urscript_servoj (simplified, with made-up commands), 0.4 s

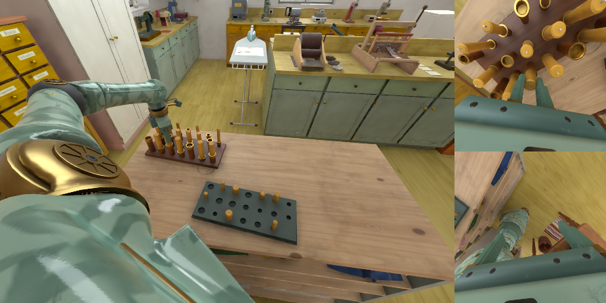R joints 142 74 -119 125 -110 121 -172, 329 -336 368, 0 1 -100, 0 -100 -1, 110. L joints 38 86 -55 69 118 -82 -9, 329 666 115, 0 0 -100, -23 -97 0, 22. Torso joints 432. Base. Camera 95 59 613, 50 51 -70, 71 -70 0
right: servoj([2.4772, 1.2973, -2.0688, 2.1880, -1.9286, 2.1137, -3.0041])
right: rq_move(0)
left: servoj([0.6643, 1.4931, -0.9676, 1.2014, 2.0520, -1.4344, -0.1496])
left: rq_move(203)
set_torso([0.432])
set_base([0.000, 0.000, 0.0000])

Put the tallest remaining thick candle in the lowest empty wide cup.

left: servoj([0.6660, 1.4915, -0.9662, 1.1984, 2.0531, -1.4384, -0.1503])
left: rq_move(157)
set_base([0.000, 0.000, -0.0001])
